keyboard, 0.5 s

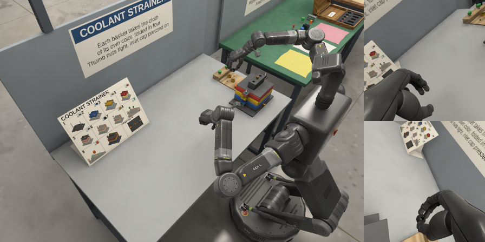R 316 976 1281, -1 100 5, -100 -1 -3, 13, tips 15 34 124, 24 62 126, 7 62 125, -10 43 56, -22 42 51. L 148 1026 876, 7 100 6, 60 0 -80, 28, tips 15 -25 124, 24 -68 125, 6 -69 125, -10 -40 66, -22 -39 59. Base. Camera 1188, 0 75 66, 100 0 0

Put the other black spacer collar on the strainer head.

R> d22 f2 s70 e11 x13
